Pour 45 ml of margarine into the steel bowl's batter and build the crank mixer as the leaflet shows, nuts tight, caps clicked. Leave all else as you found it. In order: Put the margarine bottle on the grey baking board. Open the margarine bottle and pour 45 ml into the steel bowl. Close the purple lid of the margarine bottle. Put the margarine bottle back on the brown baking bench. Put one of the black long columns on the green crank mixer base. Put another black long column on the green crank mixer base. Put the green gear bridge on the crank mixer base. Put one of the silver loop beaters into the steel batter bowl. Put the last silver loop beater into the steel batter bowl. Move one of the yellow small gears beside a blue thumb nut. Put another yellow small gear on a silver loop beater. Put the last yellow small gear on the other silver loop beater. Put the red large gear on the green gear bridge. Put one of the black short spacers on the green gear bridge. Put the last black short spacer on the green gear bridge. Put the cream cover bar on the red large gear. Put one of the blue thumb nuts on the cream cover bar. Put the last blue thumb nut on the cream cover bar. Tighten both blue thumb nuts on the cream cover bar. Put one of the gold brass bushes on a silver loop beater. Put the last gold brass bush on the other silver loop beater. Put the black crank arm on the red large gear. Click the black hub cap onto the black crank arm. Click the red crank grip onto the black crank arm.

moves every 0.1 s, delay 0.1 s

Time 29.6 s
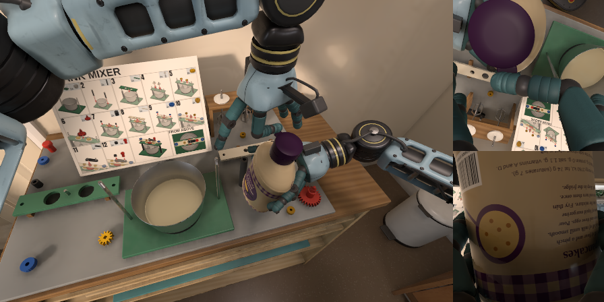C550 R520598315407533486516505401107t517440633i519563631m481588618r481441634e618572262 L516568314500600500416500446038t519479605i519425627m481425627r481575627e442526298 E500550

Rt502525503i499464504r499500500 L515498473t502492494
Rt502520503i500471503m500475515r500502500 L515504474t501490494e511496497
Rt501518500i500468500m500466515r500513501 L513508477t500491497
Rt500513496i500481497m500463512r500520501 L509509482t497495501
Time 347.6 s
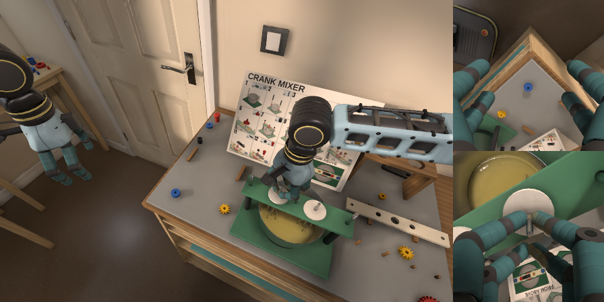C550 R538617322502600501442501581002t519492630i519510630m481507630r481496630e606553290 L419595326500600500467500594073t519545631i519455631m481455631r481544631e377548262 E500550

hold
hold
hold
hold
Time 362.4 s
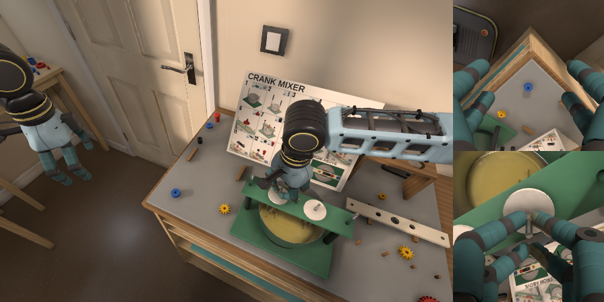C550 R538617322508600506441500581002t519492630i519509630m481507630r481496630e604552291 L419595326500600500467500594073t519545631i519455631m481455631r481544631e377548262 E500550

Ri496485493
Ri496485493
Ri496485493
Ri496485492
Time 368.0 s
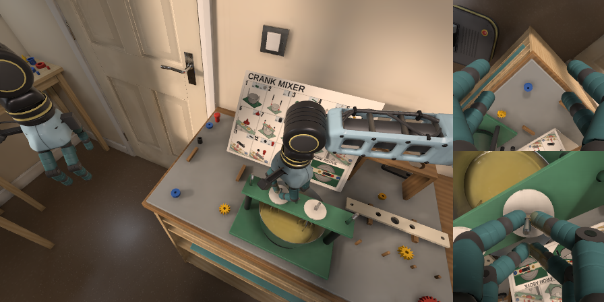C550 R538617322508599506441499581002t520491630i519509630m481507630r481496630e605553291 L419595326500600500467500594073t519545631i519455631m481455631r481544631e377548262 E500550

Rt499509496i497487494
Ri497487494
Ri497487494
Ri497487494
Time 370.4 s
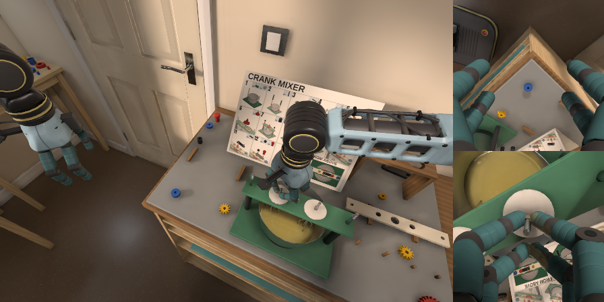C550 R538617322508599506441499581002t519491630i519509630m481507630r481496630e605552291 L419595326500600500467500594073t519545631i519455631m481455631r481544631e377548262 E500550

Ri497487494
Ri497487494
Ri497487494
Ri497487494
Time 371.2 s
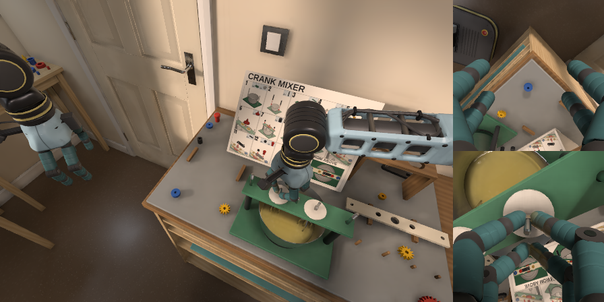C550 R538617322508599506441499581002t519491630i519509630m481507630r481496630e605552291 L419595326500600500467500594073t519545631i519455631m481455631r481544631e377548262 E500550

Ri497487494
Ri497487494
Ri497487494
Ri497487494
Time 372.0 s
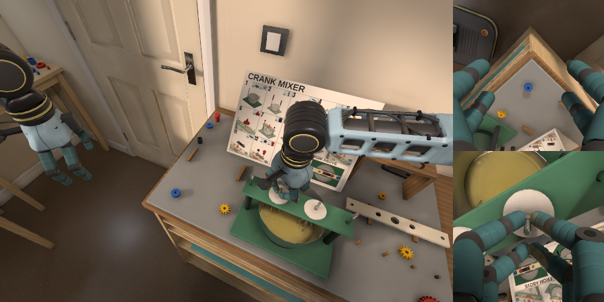C550 R538617322508599506441499581002t519491630i519509630m481507630r481496630e605552291 L419595326500600500467500594073t519545631i519455631m481455631r481544631e377548262 E500550

Ri497487494
Ri497487494
Ri497487494
Ri497487494
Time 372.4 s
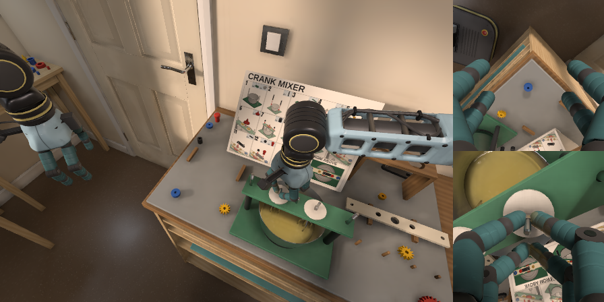C550 R538617322508599506441499581002t519491630i519509630m481507630r481496630e605552291 L419595326500600500467500594073t519545631i519455631m481455631r481544631e377548262 E500550

Ri497487494
Ri497487494
Ri497487494
Ri497487494
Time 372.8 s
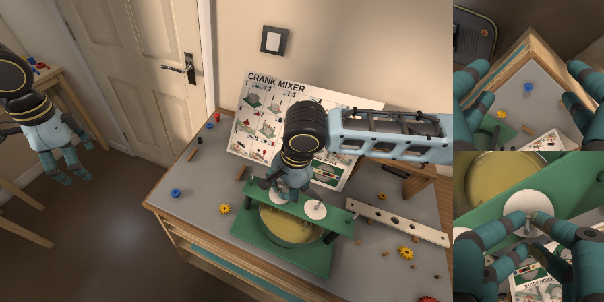C550 R538617322508599506441499581002t519491630i519509630m481507630r481496630e605552291 L419595326500600500467500594073t519545631i519455631m481455631r481544631e377548262 E500550

Ri497487494
Ri497487494
Ri497487494
Ri497487494
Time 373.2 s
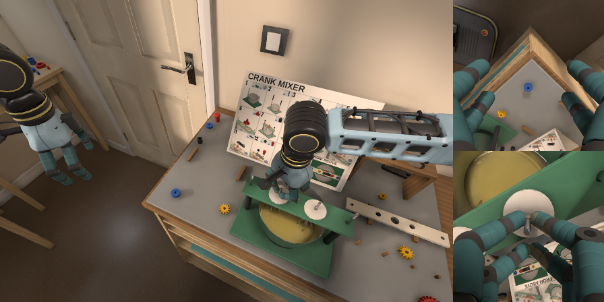C550 R538617322508599506441499581002t519491630i519509630m481507630r481496630e605552291 L419595326500600500467500594073t519545631i519455631m481455631r481544631e377548262 E500550

Ri497487494
Ri497487494
Ri497487494
Ri497487494
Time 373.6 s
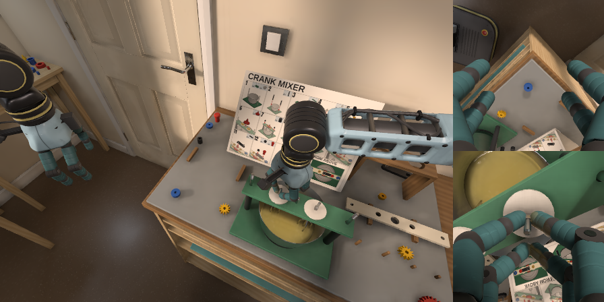C550 R538617322508599506441499581002t519491630i519509630m481507630r481496630e605552291 L419595326500600500467500594073t519545631i519455631m481455631r481544631e377548262 E500550

Ri497487494
Ri497487494
Ri497487494
Ri497487494
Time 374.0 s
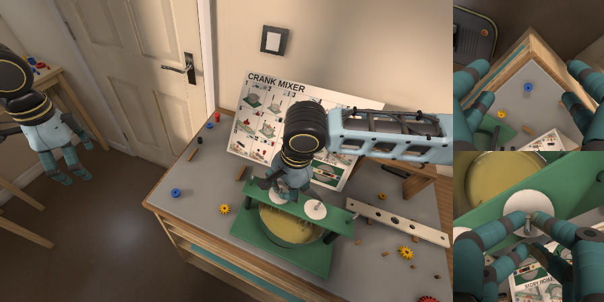C550 R538617322508599506441499581002t519491630i519509630m481507630r481496630e605552291 L419595326500600500467500594073t519545631i519455631m481455631r481544631e377548262 E500550

Ri497487494
Ri497487494
Ri497487494
Ri497487494
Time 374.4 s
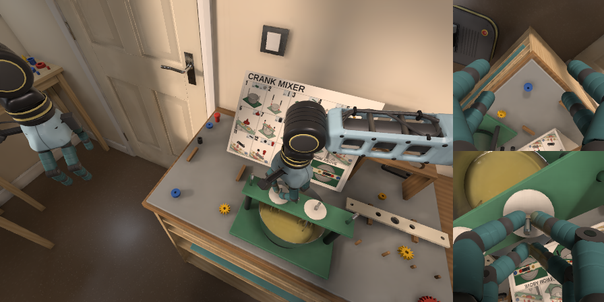C550 R538617322508599506441499581002t519491630i519509630m481507630r481496630e605552291 L419595326500600500467500594073t519545631i519455631m481455631r481544631e377548262 E500550

Ri497487494
Ri497487494
Ri497487494
Ri497487494
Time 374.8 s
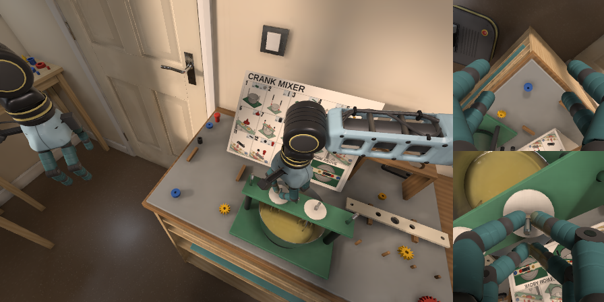C550 R538617322508599506441499581002t519491630i519509630m481507630r481496630e605552291 L419595326500600500467500594073t519545631i519455631m481455631r481544631e377548262 E500550

Ri497487494
Ri497487494
Ri497487494
Ri497487494
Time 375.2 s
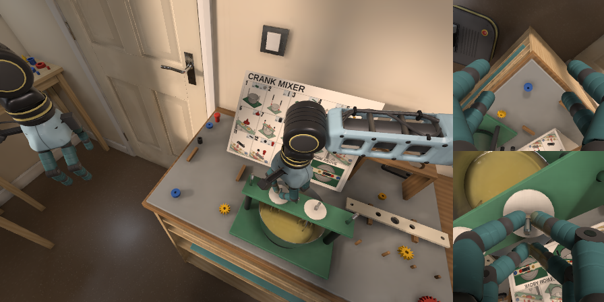C550 R538617322508599506441499581002t519491630i519509630m481507630r481496630e605552291 L419595326500600500467500594073t519545631i519455631m481455631r481544631e377548262 E500550

Ri497487494
Ri497487494
Ri497487494
Ri497487494
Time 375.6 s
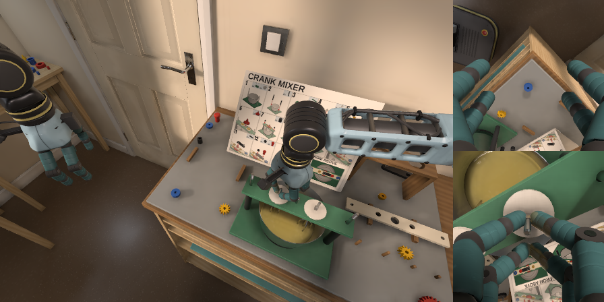C550 R538617322508599506441499581002t519491630i519509630m481507630r481496630e605552291 L419595326500600500467500594073t519545631i519455631m481455631r481544631e377548262 E500550

Ri497487494
Ri497487494
Ri497487494
Ri497487494
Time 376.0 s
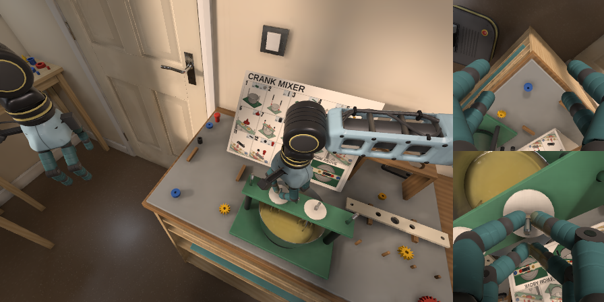C550 R538617322508599506441499581002t519491630i519509630m481507630r481496630e605552291 L419595326500600500467500594073t519545631i519455631m481455631r481544631e377548262 E500550

Ri497487494
Ri497487494
Ri497487494
Ri497487494
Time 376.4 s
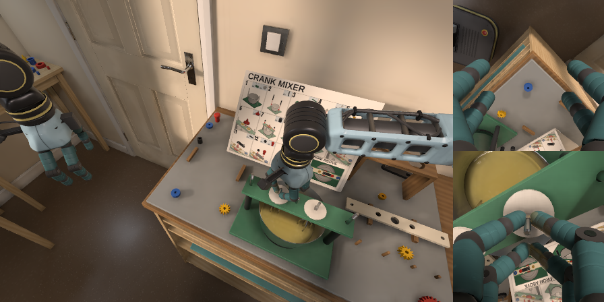C550 R538617322508599506441499581002t519491630i519509630m481507630r481496630e605552291 L419595326500600500467500594073t519545631i519455631m481455631r481544631e377548262 E500550

Ri497487494
Ri497487494
Ri497487494
Ri497487494
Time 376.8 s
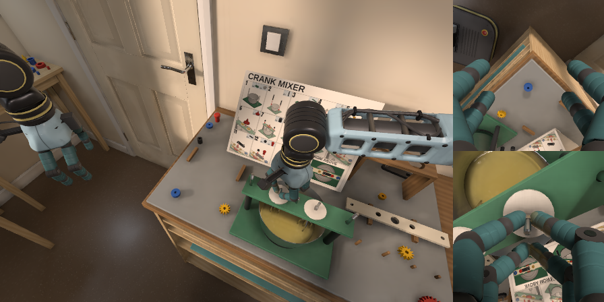C550 R538617322508599506441499581002t519491630i519509630m481507630r481496630e605552291 L419595326500600500467500594073t519545631i519455631m481455631r481544631e377548262 E500550

Ri497487494
Ri497487494
Ri497487494
Ri497487494
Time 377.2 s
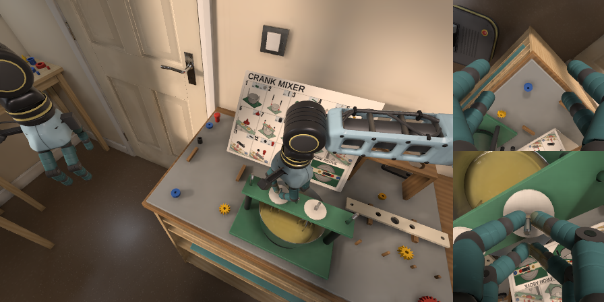C550 R538617322508599506441499581002t519491630i519509630m481507630r481496630e605552291 L419595326500600500467500594073t519545631i519455631m481455631r481544631e377548262 E500550

Ri497488494
Ri497488494
Ri497488494
Ri497487495
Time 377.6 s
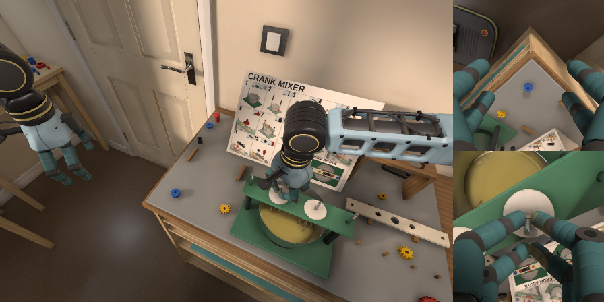C550 R538617322508599506441499581002t519491630i519509630m481507630r481496630e605553291 L419595326500600500467500594073t519545631i519455631m481455631r481544631e377548262 E500550

Ri497487495
Ri497487495
Ri497487494
Ri497487494
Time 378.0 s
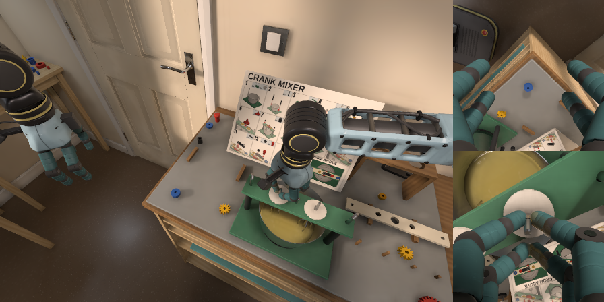C550 R538617322508599506441499581002t519491630i519509630m481507630r481496630e605553291 L419595326500600500467500594073t519545631i519455631m481455631r481544631e377548262 E500550

Ri497487494
Ri497487494
Ri497487494
Ri497487494
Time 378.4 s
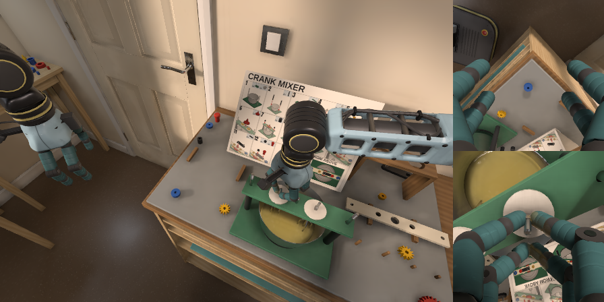C550 R538617322508599506441499581002t519491630i519509630m481507630r481496630e605552291 L419595326500600500467500594073t519545631i519455631m481455631r481544631e377548262 E500550

Ri497487494
Ri497487494
Ri497487494
Ri497487494
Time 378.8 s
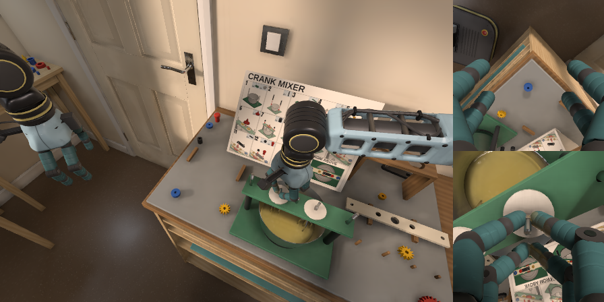C550 R538617322508599506441499581002t519491630i519509630m481507630r481496630e605552291 L419595326500600500467500594073t519545631i519455631m481455631r481544631e377548262 E500550

Ri497487494
Ri497487494
Ri497487494
Ri497487494
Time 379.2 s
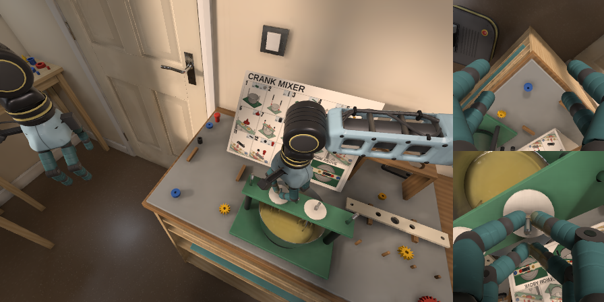C550 R538617322508599506441499581002t519491630i519509630m481507630r481496630e605552291 L419595326500600500467500594073t519545631i519455631m481455631r481544631e377548262 E500550

Ri497488494
Ri497488494
Ri497488494
Ri497487495
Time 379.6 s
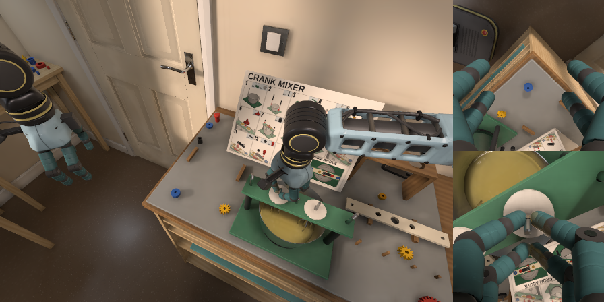C550 R538617322508599506441499581002t519491630i519509630m481507630r481496630e605553291 L419595326500600500467500594073t519545631i519455631m481455631r481544631e377548262 E500550

Ri497487495
Ri497487495
Ri497487494
Ri497487494
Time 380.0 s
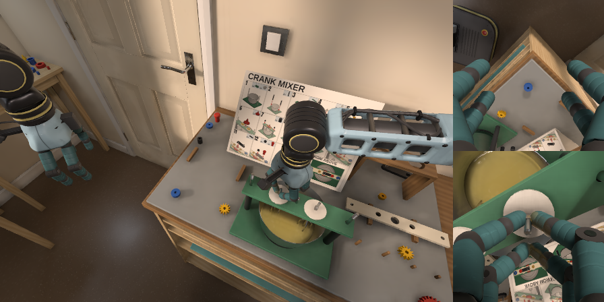C550 R538617322508599506441499581002t519491630i519509630m481507630r481496630e605552291 L419595326500600500467500594073t519545631i519455631m481455631r481544631e377548262 E500550

Ri497487494
Rt500510495i497487494
Ri497488494
Ri497487494
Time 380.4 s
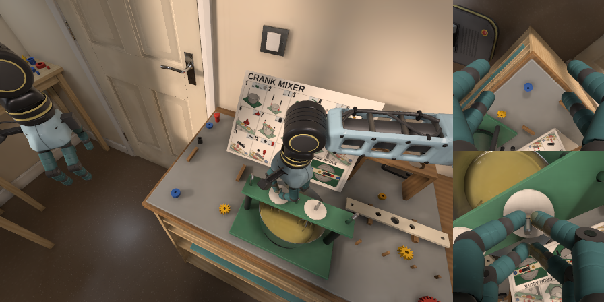C550 R538617322508599506441499581002t519491630i519509630m481507630r481496630e605552291 L419595326500600500467500594073t519545631i519455631m481455631r481544631e377548262 E500550

Ri497487495
Rt500509496i497487495
Ri497487495
Ri497487494
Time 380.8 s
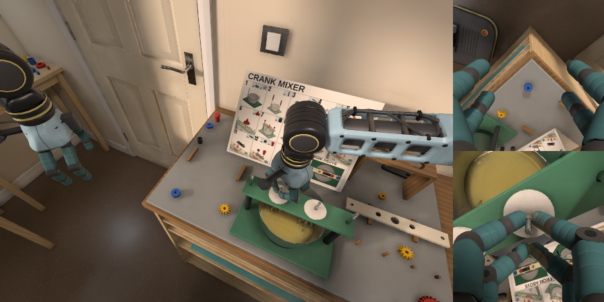C550 R538617322508599506441499581002t519492630i519509630m481507630r481496630e605552291 L419595326500600500467500594073t519545631i519455631m481455631r481544631e377548262 E500550

Ri497487494
Ri497487494
Ri497487494
Ri497487494
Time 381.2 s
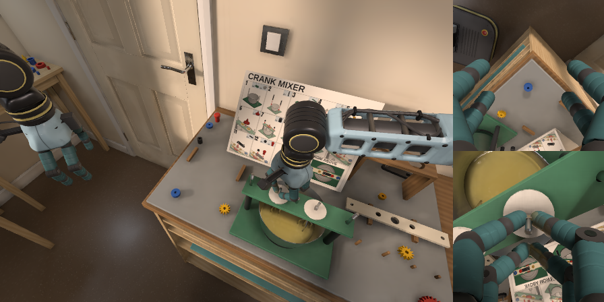C550 R538617322508599506441499581002t519491630i519509630m481507630r481496630e605552291 L419595326500600500467500594073t519545631i519455631m481455631r481544631e377548262 E500550

Ri497487494
Ri497487494
Ri497487494
Ri497487494
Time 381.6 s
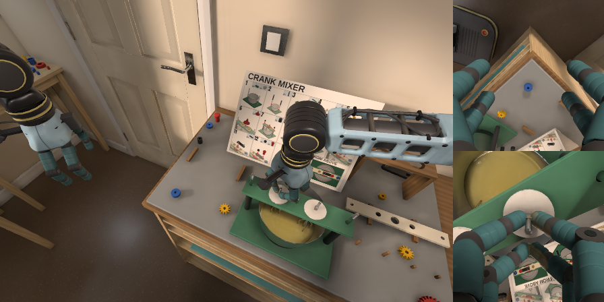C550 R538617322508599506441499581002t519491630i519509630m481507630r481496630e605552291 L419595326500600500467500594073t519545631i519455631m481455631r481544631e377548262 E500550

Ri497487494
Ri497487494
Ri497487494
Ri497487494
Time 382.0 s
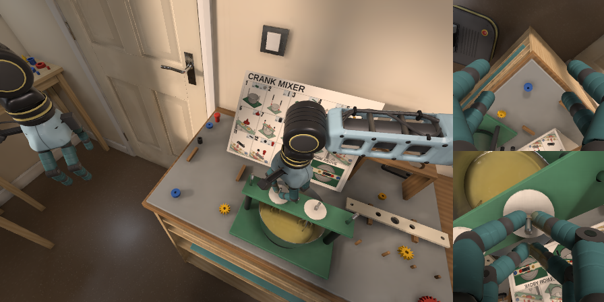C550 R538617322508599506441499581002t519491630i519509630m481507630r481496630e605552291 L419595326500600500467500594073t519545631i519455631m481455631r481544631e377548262 E500550

Ri497487494
Ri497487494
Ri497487494
Ri497487494
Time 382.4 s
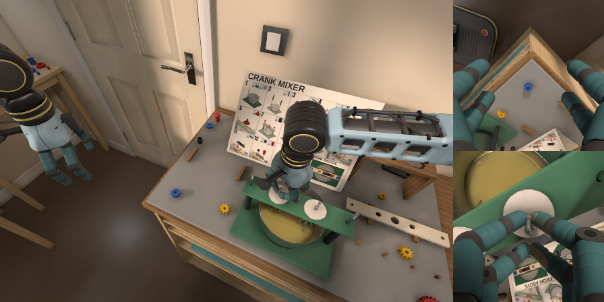C550 R538617322508599506441499581002t519491630i519509630m481507630r481496630e605552291 L419595326500600500467500594073t519545631i519455631m481455631r481544631e377548262 E500550

Ri497487494
Ri497487494
Ri497487494
Ri497487494
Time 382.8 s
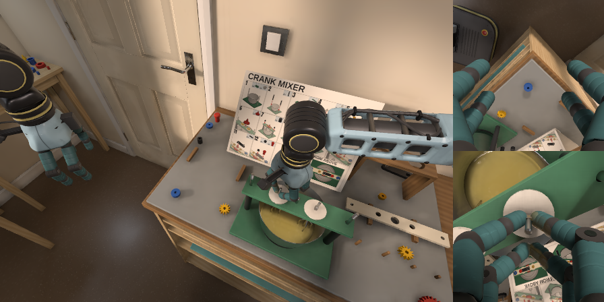C550 R538617322508599506441499581002t519491630i519509630m481507630r481496630e605552291 L419595326500600500467500594073t519545631i519455631m481455631r481544631e377548262 E500550

Ri497487494
Ri497487494
Ri497487494
Ri497487494
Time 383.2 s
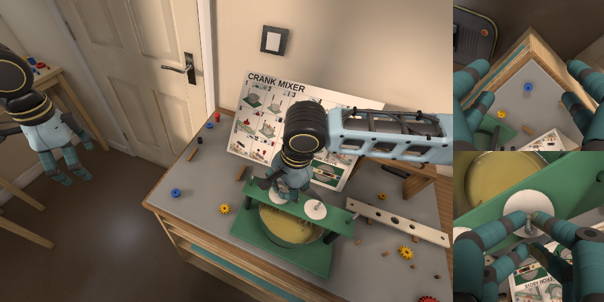C550 R538617322508599506441499581002t519491630i519509630m481507630r481496630e605552291 L419595326500600500467500594073t519545631i519455631m481455631r481544631e377548262 E500550

Ri497487494
Ri497487494
Ri497487494
Ri497487494
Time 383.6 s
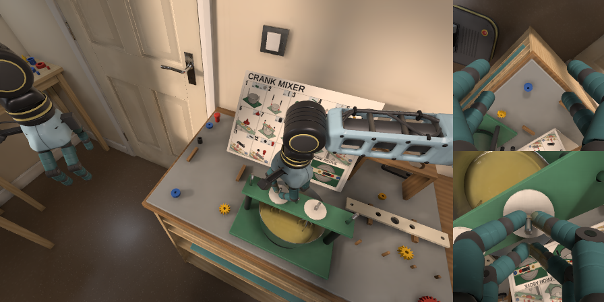C550 R538617322508599506441499581002t519491630i519509630m481507630r481496630e605552291 L419595326500600500467500594073t519545631i519455631m481455631r481544631e377548262 E500550

Ri497487494
Ri497487494
Ri497487494
Ri497487494
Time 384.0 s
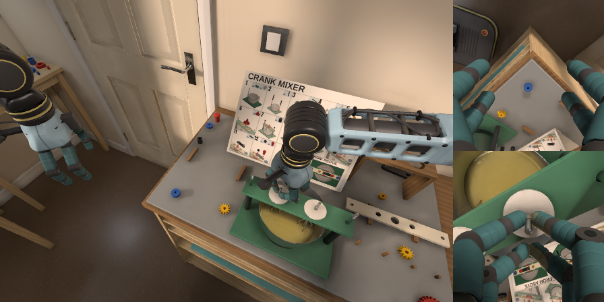C550 R538617322508599506441499581002t519491630i519509630m481507630r481496630e605552291 L419595326500600500467500594073t519545631i519455631m481455631r481544631e377548262 E500550

Ri497487494
Ri497487494
Ri497487494
Ri497487494
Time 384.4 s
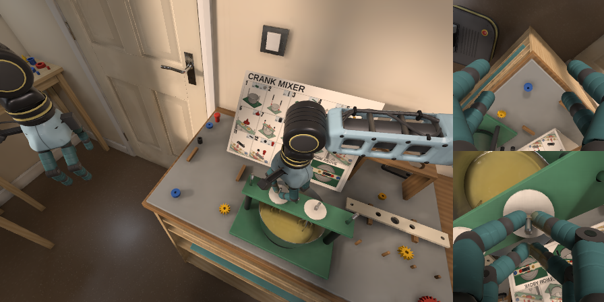C550 R538617322508599506441499581002t519491630i519509630m481507630r481496630e605552291 L419595326500600500467500594073t519545631i519455631m481455631r481544631e377548262 E500550

Ri497487494
Ri497487494
Ri497487494
Ri497487494
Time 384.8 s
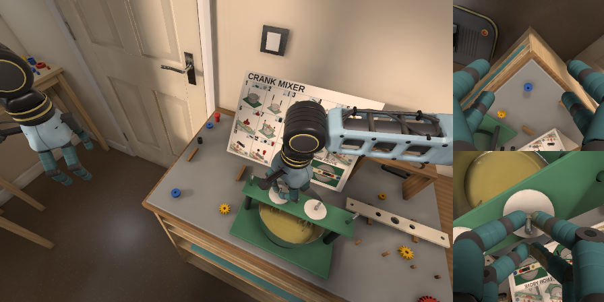C550 R538617322508599506441499581002t519491630i519509630m481507630r481496630e605552291 L419595326500600500467500594073t519545631i519455631m481455631r481544631e377548262 E500550

Ri497487494
Ri497487494
Ri497487494
Ri497487494
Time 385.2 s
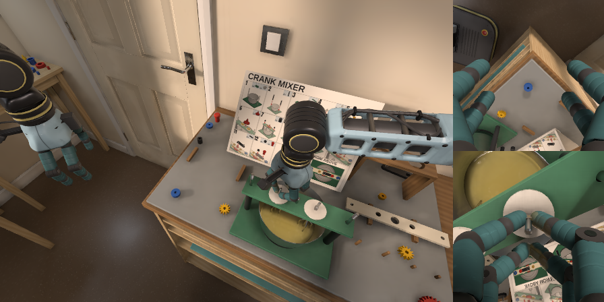C550 R538617322508599506441499581002t519491630i519509630m481507630r481496630e605552291 L419595326500600500467500594073t519545631i519455631m481455631r481544631e377548262 E500550

Ri497487494
Ri497487494
Ri497487494
Ri497487494
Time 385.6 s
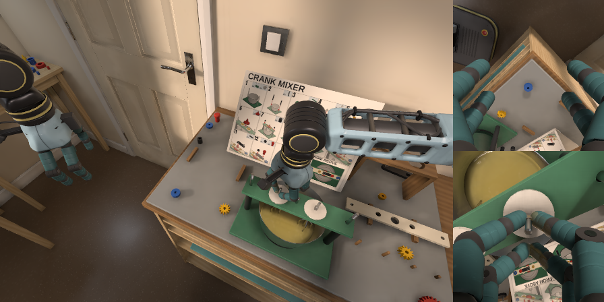C550 R538617322508599506441499581002t519491630i519509630m481507630r481496630e605552291 L419595326500600500467500594073t519545631i519455631m481455631r481544631e377548262 E500550

Ri497487494
Ri498487494
Ri498487494
Ri498487494
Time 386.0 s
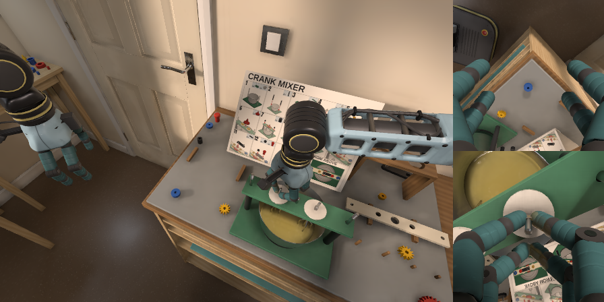C550 R538617322508599506441499581002t519491630i519509630m481507630r481496630e605552291 L419595326500600500467500594073t519545631i519455631m481455631r481544631e377548262 E500550

Ri498487494
Ri498487494
R501500499i498487494
R501500498i498487494
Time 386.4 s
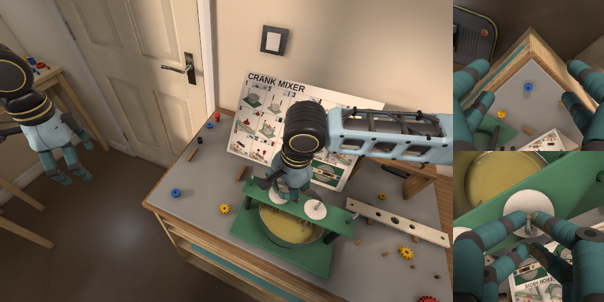C550 R538617322508599506441499581002t519491630i519509630m481507630r481496630e605552291 L419595326500600500467500594073t519545631i519455631m481455631r481544631e377548262 E500550

R500500498i498487494
R500500498i498486494
Ri498486494
Ri498486494
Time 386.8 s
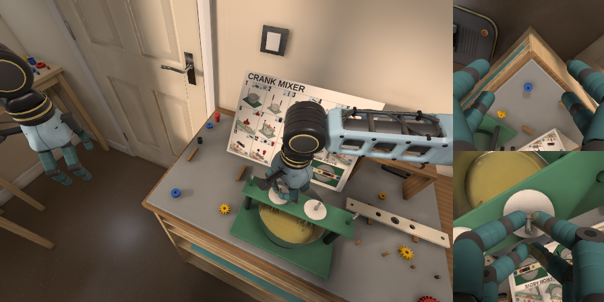C550 R538617321508599506441499581002t519491630i519509630m481507630r481496630e605553291 L419595326500600500467500594073t519545631i519455631m481455631r481544631e377548262 E500550

Ri498486494
R501501499i498486494
R501502499i498486493
Ri498486493
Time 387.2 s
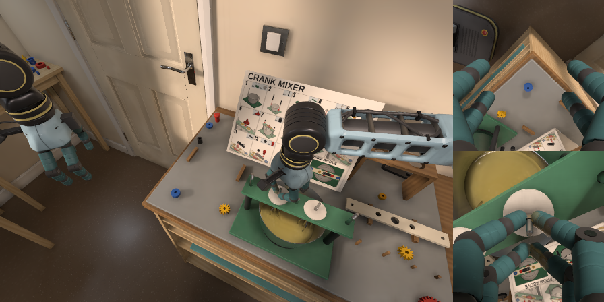C550 R538617321508599506441499581002t519492630i519510630m481507630r481496630e605553291 L419595326500600500467500594073t519545631i519455631m481455631r481544631e377548262 E500550

R501501499i498486493
Ri498486494
Ri498486494
Ri498486494
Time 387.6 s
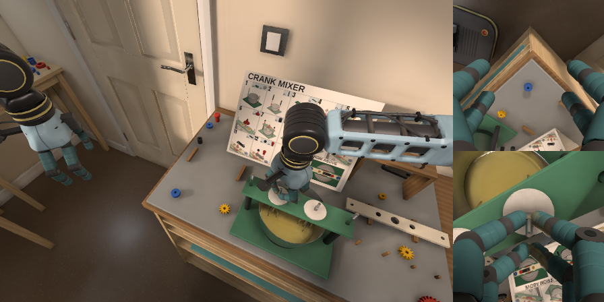C550 R538618321508599506441499581002t519492630i519509630m481507630r481496630e605553291 L419595326500600500467500594073t519545631i519455631m481455631r481544631e377548262 E500550

Ri498486494
Ri498486494
Ri498486494
Ri498486494
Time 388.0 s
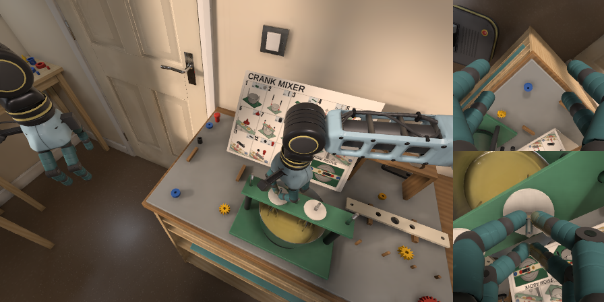C550 R538618321508599506441499581002t519492630i519509630m481507630r481496630e605553291 L419595326500600500467500594073t519545631i519455631m481455631r481544631e377548262 E500550

Ri498486493
Ri498486493
Ri498486493
Ri498486494
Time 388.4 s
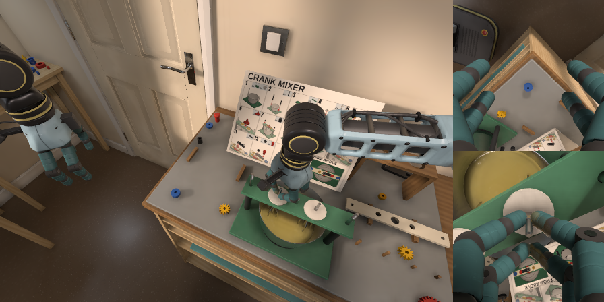C550 R538618321508599506441499581002t519492630i519509630m481507630r481496630e605553291 L419595326500600500467500594073t519545631i519455631m481455631r481544631e377548262 E500550

Ri498486494
Ri498486494
Ri498486493
Ri498486493
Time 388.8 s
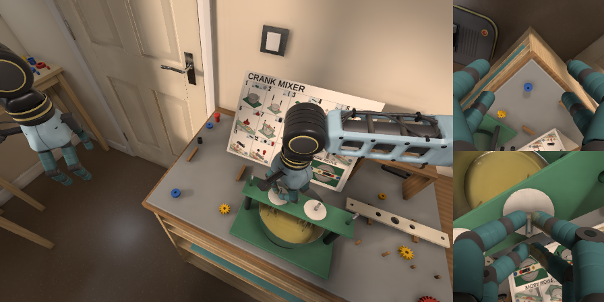C550 R538618321508599506441499581002t519492630i519509630m481507630r481496630e605553291 L419595326500600500467500594073t519545631i519455631m481455631r481544631e377548262 E500550

Ri498486493
Ri498486494
Ri498486494
Ri498486494
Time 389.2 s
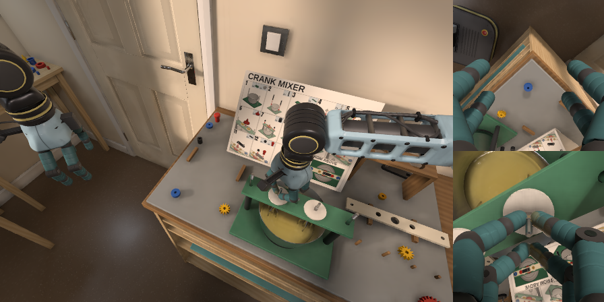C550 R538618321508599506441499581002t519492630i519509630m481507630r481496630e605553291 L419595326500600500467500594073t519545631i519455631m481455631r481544631e377548262 E500550

Ri498486493
Ri498486493
Ri498486493
Ri498486493
